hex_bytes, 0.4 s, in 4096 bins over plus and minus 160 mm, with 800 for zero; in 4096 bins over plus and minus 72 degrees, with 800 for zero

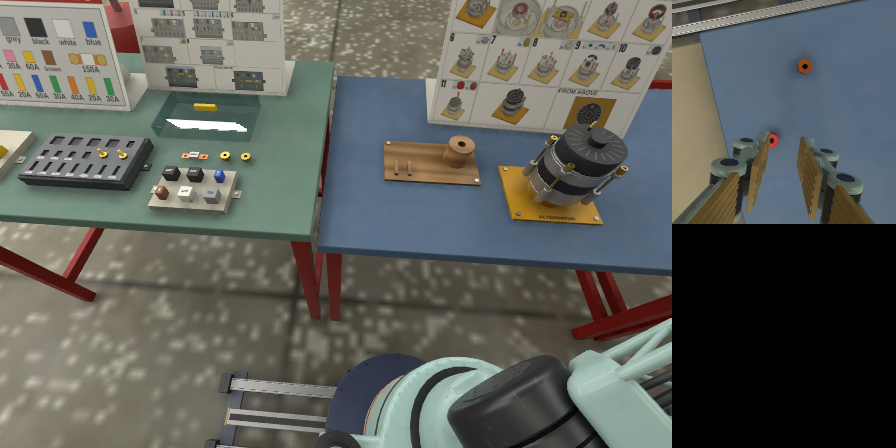R 1073 569 402, -2 100 0, -92 -2 40, 32. Base. Camera 1443, 0 85 53, 100 0 0

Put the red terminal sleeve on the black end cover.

7DE7768D67FE804800D20800800800
